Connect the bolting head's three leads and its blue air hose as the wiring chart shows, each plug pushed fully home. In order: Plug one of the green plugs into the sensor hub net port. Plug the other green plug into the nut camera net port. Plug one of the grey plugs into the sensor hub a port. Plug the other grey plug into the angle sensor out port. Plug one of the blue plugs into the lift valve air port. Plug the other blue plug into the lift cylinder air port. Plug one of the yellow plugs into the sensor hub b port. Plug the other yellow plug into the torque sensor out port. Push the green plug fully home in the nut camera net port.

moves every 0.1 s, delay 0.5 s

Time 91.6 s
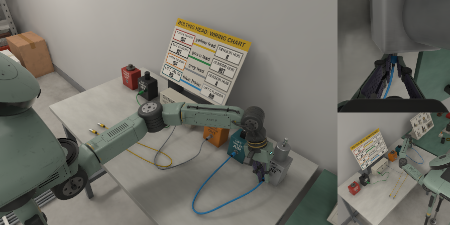C537 R587682393530593477566463435012e485644435

R506500506
R507500507
R507500507
R506500505
R504500504
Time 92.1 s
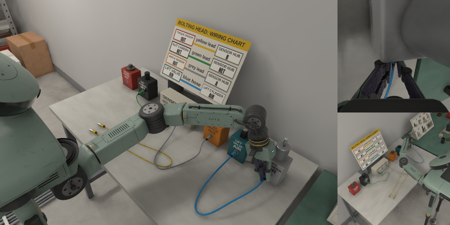C537 R589682395529593477567463435012e487644433

R503500503
R501500501
R500500500
R500500500
hold
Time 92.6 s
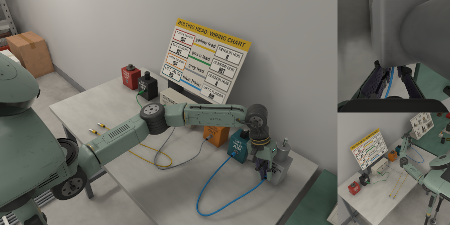C537 R590682396528593476567463435012e487645433

hold
R500500500500500500514
hold
hold
hold
hold
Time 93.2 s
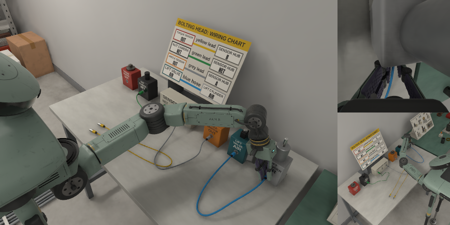C537 R590682396530593477566463435012e487645433

hold
R496495500500501499500
R490486500501502499500
R480479504502500499500e486484513
R468478509503496500500
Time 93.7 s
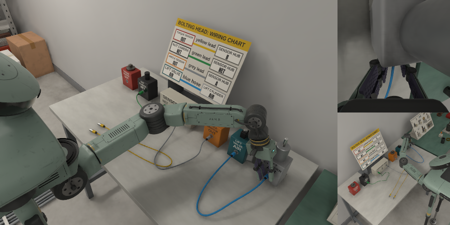C537 R590682396530593477566463435026e487645433

R458481517505490500500
R451485522505485500500
R448487524505482500500e454480528
R445488526505481500500e450476524
R446489526504481500500e451478519
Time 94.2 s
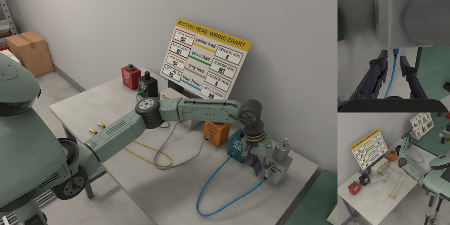C537 R583675397531593479566463434026e483641437

R446491527503481500500e454491518
R446493527503481500500e458503518
R447494527502482500500e456502515
R447495528501482500500e451496511
R445496528500482501500e447497509
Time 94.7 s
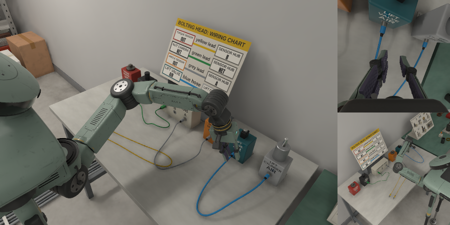C537 R553667411537593501584467457026e454629455

R445497529499482501500e447500506
R445499529499482501500e446502503
R445500528498482501500e446505500
R445500529498482501500e446506496
R445501529498482501500e442500489
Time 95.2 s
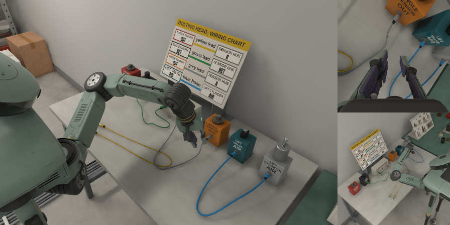C537 R523663426536592516593466486026e427628463

R445502528499482501500e442500485
R445502527499482501500e445506484
R446504526498483501500e449512482
R444505526498483501500e450514478
R444506525498483501500e451515475
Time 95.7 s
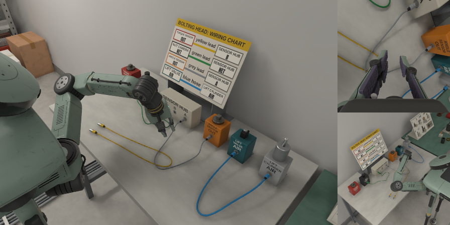C537 R494663442529593524592466519026e396630462

R444508524498482502500e453507469
R443509524498482502500e453500461
R444510522498483501500e456498456
R444511522498483501500e462503458
R447511521499484502500
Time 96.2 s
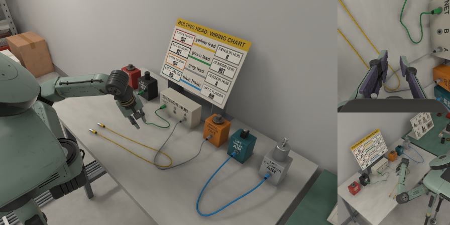C537 R467665455521593529583467545026e372635454

R450510519499485502500
R459508515500487502500
R471505511500490501500
R482503507500494501500
R492502503
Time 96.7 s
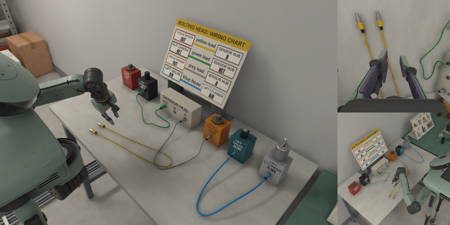C537 R436671467509595530564471571026e347638433

hold
hold
R502505503496500501500e506493506
R505511505490500502500e508484509
R507517508485500503500e514480516
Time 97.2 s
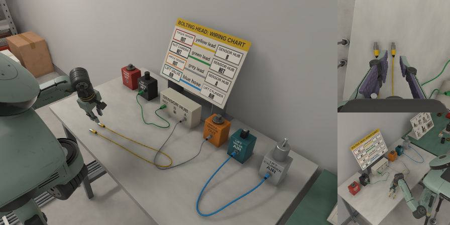C537 R419674474502595531551472581026e338644422

R507521509483499503500e518488523
R506524507486499502500e515501522
R504524505491500502500
R502521502496500501500
R501516501499500500500
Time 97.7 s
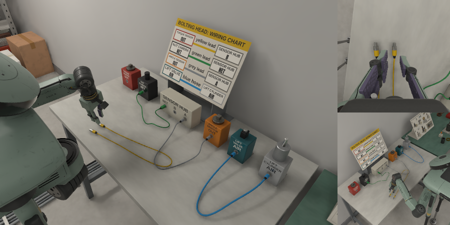C537 R420677475500598521552482584026e340641424

R500509500
hold
hold
R500500500500500500474
hold
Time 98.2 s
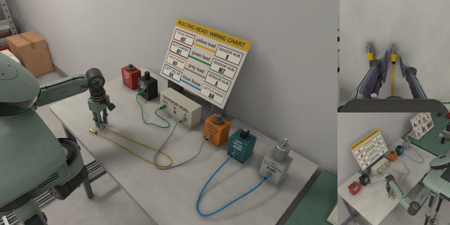C537 R423690478496600502551500586026e347642433

hold
hold
hold
hold
hold
hold
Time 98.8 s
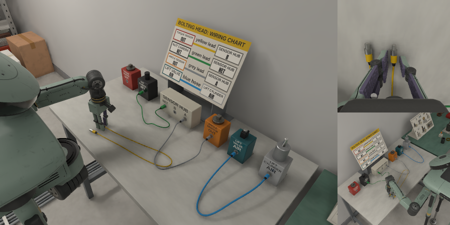C537 R422691478496600502551500586018e347642433

R500498500
R500488500500503500500
R501475500500506500500
R506462500501512500500e507479501
R515455500503519499500e511465498
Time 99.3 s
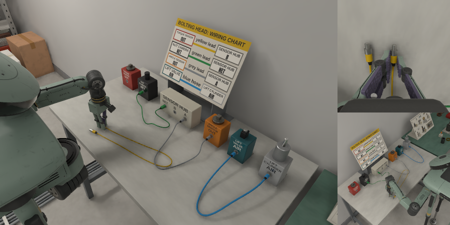C537 R422691478496600502551500586012e347642433

R531462500506526498500e515471505
R546473500510532497500e519488516
R554483501512535498500e523498524
R556488501512536500500e528499527
R557494501509536503500e536497530
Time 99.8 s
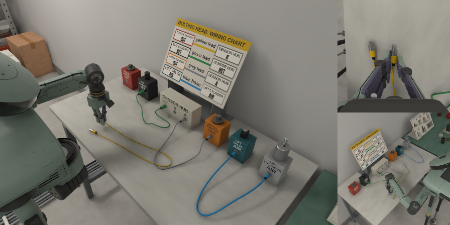C537 R424678478497600504563499578012e349633433

R559499502506537506500e545496532
R561506503503537509500e554497533
R560511504500536511500e560498531
R559515504497536512500
R555518505494534512500
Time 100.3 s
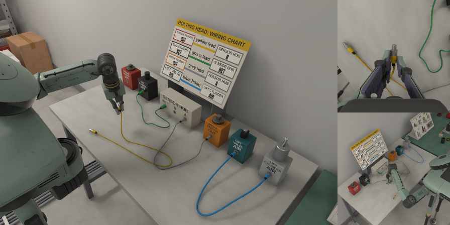C537 R451666478506598521596488524012e364628446

R549521508494530510500
R542523510495526508500
R529521511498518505500e534509506
R517518511500510502500
R507510507500504500500
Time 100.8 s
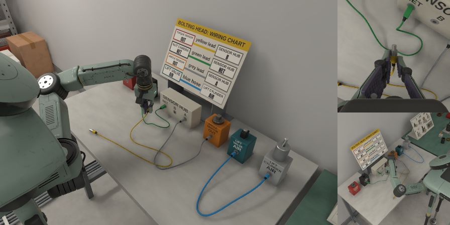C537 R484671480501599517590507456012e399629462

R501504503
hold
hold
hold
R501501502500498500500
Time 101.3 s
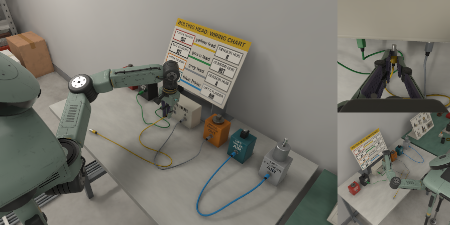C537 R501680484495599512568512427012e415633465

R502501504500497500500
R503500504500497500500
R503500503
hold
R501500501
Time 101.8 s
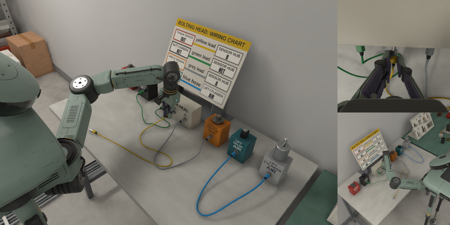C537 R501681485495599512567512427012e415634465

R502500502
R504500503
R504500504
R504500505500500500500
R505500505
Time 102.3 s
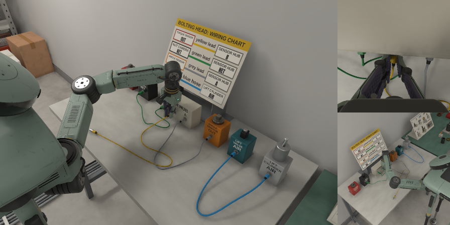C537 R502682487495599511570512429012e417634465

R505500505
R506500506
R507500507
R506500506
hold
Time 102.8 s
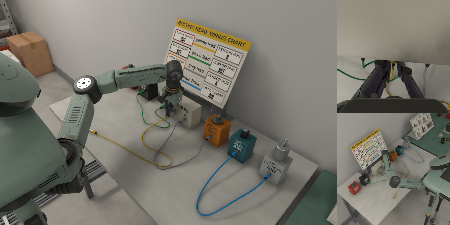C537 R504682488494599510570511429012e420635465

R504500504
R502500502
R501500501
R500500500
hold
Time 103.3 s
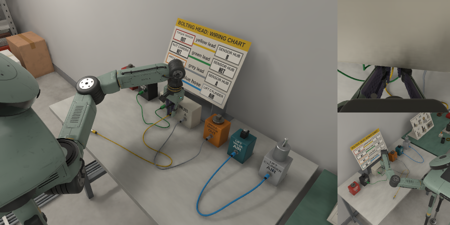C537 R505681489493599509570512429012e422635465

R500500500
hold
hold
R500500500500500500514
hold
